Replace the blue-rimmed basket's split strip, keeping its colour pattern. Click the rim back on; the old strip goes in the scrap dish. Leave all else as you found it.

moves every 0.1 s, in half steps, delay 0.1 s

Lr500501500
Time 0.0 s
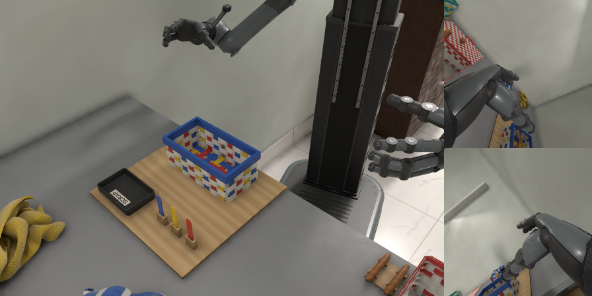C539 R475612503512499401409460489096t517487622i529606624m506607625r482607621e565586573 L562589368410497543543485589096t517513622i529394624m506393625r482393621e676554423

R495502485504502501500e495500503 L489504506497502495500t500495502i499506501m500506500r501506500
R485506459510508500500e486500508 L473512513490504490500t500489502i499511501m500512500r501512500
R473510434514512499500e478504508 L456520520482506485500i499511501m500512500r501512500
R468514417521514498500e476512500 L442528526480508478500t500489500i499512500m500512500r501512500
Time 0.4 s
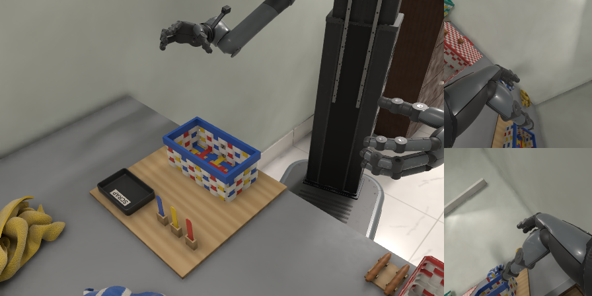C539 R472613495507505400409460491096t517487622i529606623m506607625r482607621e562587574 L556592371411506545544488589083t517504624i528404625m506403625r483404621e674555422

R470514407525514498500e483522481 L436530529478510476500t500490500i499512500m500512500r501512500
R475512404527514499500 L435530531478510476500t500490500i499511500m500512500r501512500
R481510401531512499500 L438530529478510476500t500488500i499510500m500511500r501511500
R490508401535508498500 L437528531476510475500t500490500i500505500m500505500r500505500
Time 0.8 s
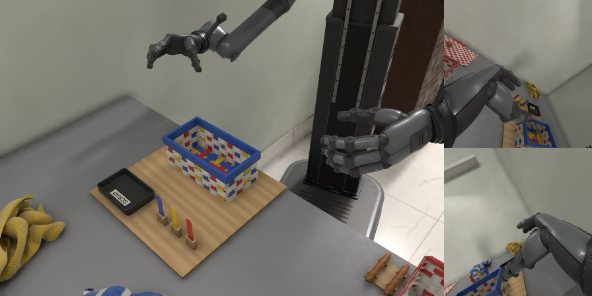C539 R466617474498525403408463492096t517487622i529606623m506607625r482607621e559592568 L542600377418530549550494587058t517492624i527418625m506417625r484418621e666556417

R497506404535506498500 L435528531476510475500t500497500i500504500m500504500r500503500
R506506412535502498500 L435530533478510476500t500498500
R515504419535498498500 L435530533478510476500t500498500i500503500
R521502427537496499500 L435530533476510477500t500488498i499507499m500504499r500501500
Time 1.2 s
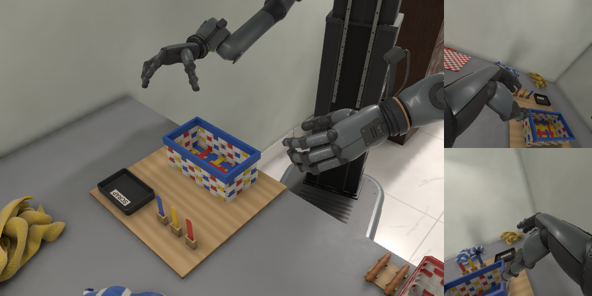C539 R467619454497549413407467484096t517487622i529606623m506607625r482607621e549597564 L529607384430553548556499583049t517486624i526422625m506421625r485421621e655555412

R528502434535494498500 L435530533476510477500t500499500i500501500m500501500
R535502443535492500500e401500506 L435530535476510475500t500501500i500498500
R540504450535488500500e400494500 L435530535478510476500
R540504457535486500500e406494489 L435530533478510476500m500499500
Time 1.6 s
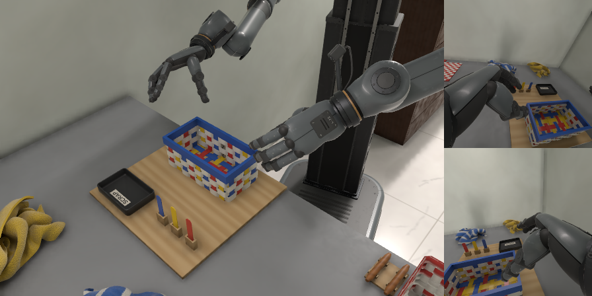C539 R474620441502570428408473471096t517487622i529606623m506607625r482607621e530597565 L515615392444572542562503578045t517484624i526422625m506422625r485421621e640553407

R543504463533484500500e418494479 L435530533476510475500
R546504470533484500500e430496473 L435532533476510475500
R547502476532482502500e439496469 L435530535478510476500
R548504482532482502500e445496466 L437530535478508478500
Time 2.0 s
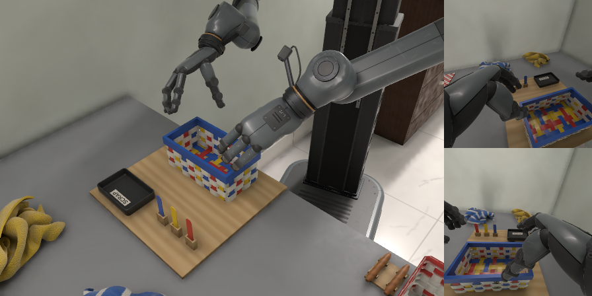C539 R484622435509585448413481455096t517487622i529606623m506607625r482607621e514596560 L501622398462587532569504572046t517484624i526422625m506422625r485421621e619547406

R547504486530480501500 L448526529481508480500
R547504490530480501500 L462520521486506485500
R548504494528480503500 L477510512491504492500e461488511
R549506499528478503500 L491504506494502497500
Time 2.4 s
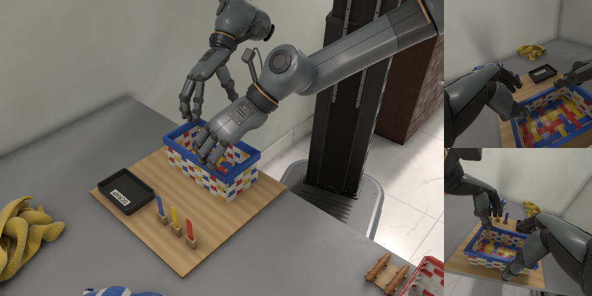C539 R494623433513595470420492440096t517487622i529606623m506607625r482607621e505596552 L492627403473594523573504568047t517485624i526422625m506422625r485421621e605544410

R546506504528478503500
R544506506528478503500
R538506505524480502500
R528504503516486501500
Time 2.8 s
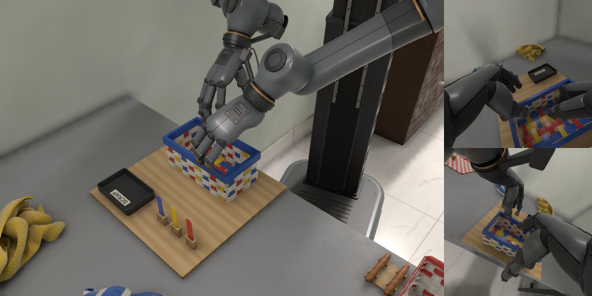C539 R504625435514599492431504428096t517487622i529606623m506607625r482607621e501596544 L492627403474594522573505568047t517485624i526422625m506422625r485421621e604544410

R516502503510492500500
R508500501
hold
hold
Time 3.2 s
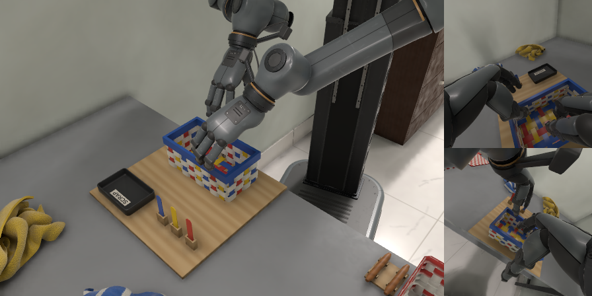C539 R506625435514599497434507425096t517487622i529606623m506607625r482607621e500596543 L492627403474594522573505568047t517485624i526422625m506422625r485421621e604544410

R498502498500500498500 L500502498t500499500i500501500r500501500
R496512491504498491500 L499518496t500495500i500505500m500505500r500505500
R491526482509498483500 L495534495
R484552477514498478500e491498470 L491542496t500495500i500505500m500505500r500505500
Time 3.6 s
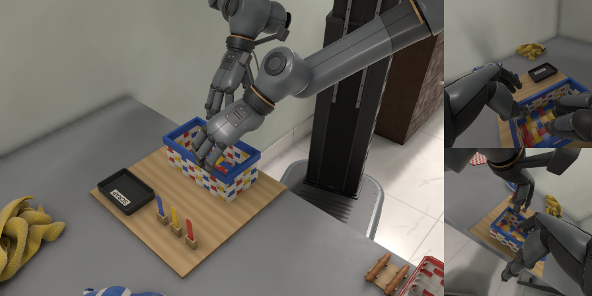C539 R505628434520598500435514425096t517487622i529606623m506607625r482607621e500596540 L492631402474594522573504568040t517481624i526426625m506425625r485425621e603547411

R482576476516496479500 L488542500t500496500i500505500m500505500r500505500
R483582483511496486500 L489538504t500496500i500505500m500505500r500505500
R490576490 L493528507t500496500i500505500m500505500r500505500
R496556497500500500500 L497514506t500496500i500505500m500505500r500505500
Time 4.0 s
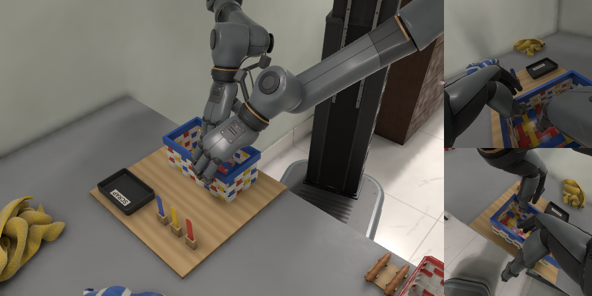C539 R502645430531595509439528425096t517487622i529606623m506607625r482607621e500596535 L489639403474594522573504568029t517477624i526431625m506431625r485431621e600554415

R500538502 L500504502t500495500i500505500m500505500r500505500
R499530504 Lt500495500i500505500m500505500r500505500
R501528504 Lt500495500i500505500m500505500r500505500
R503532507 Lt500495500i500505500m500505500r500505500
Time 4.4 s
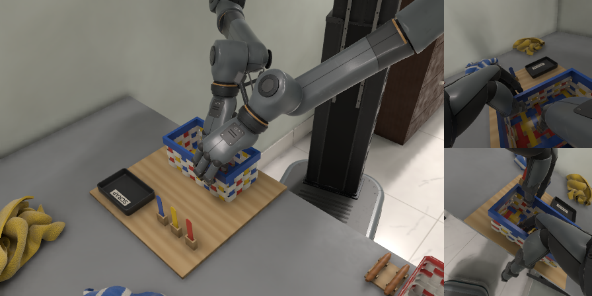C539 R502651430530595508439525425096t517487622i529606623m506606625r482606621e501597535 L489639403474594522573505568018t517471624i525437625m506437625r486437621e600555415

R503540509m500502500 Lt500495500i500505500m500505500r500505500
R501540508r500502500 Lt500495500i500501500m500505500r500506500
R501538508m500503500r500503500 Lt500495500m500500499r500506500
Rm500504500r500504500 Lt500495500m500500499r500501500
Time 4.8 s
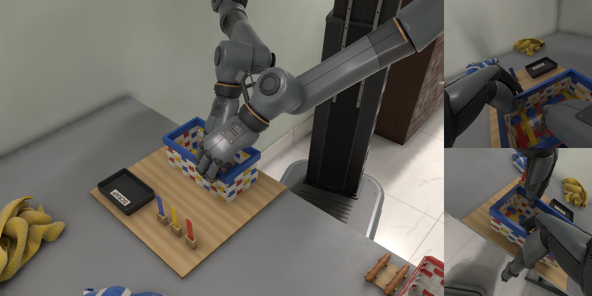C539 R502651430526597505438520425096t517487622i529606623m506604624r482604621e502597536 L490639403473594522573505568010t517466624i525438625m506440625r486442622e600555415

Rm500505500 Lt500495499
Rm500506500r499505499 Lt500495500
Rr499506499 Lt500495500r500500499
Rm500506500
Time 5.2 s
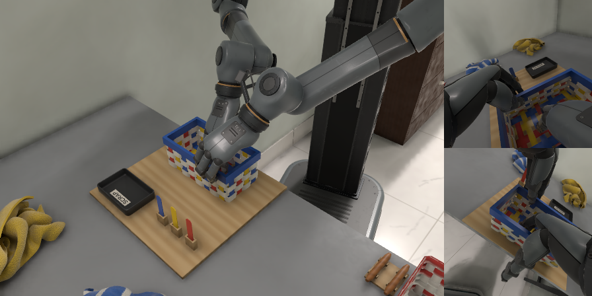C539 R502652430525597505437520425096t517487622i529606623m506605624r482605621e502597536 L490639403473594522573505568006t517460624i525438625m506439625r486441622e600555415

Rm500506500r499506499 Lt501486494i499511496m500505498r500504499
Rm500507500 Lt504472485i498520492m500510496r500505498
Rr499507498 Lt507461474i498528487m500514493r501508497
Rm500507500 Lt507463476
Rm500508500 Lt507463476m500513494
Rr499508498
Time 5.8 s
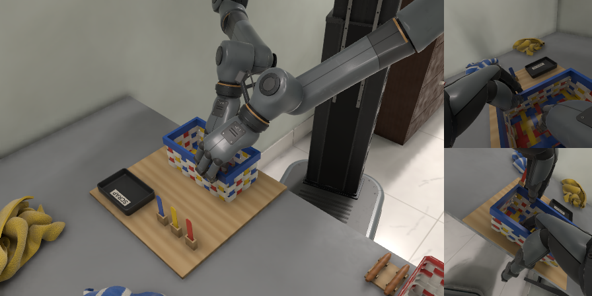C539 R502651430525597505437520425096t517487622i529606623m506605624r482606621e502597537 L490639404473594522573505568001t517457622i525440625m506440624r486441621e600555415

hold
Rm500509500
R501536508m500510500r500500499 L496500497
Rm500511500r500499500 L496494497
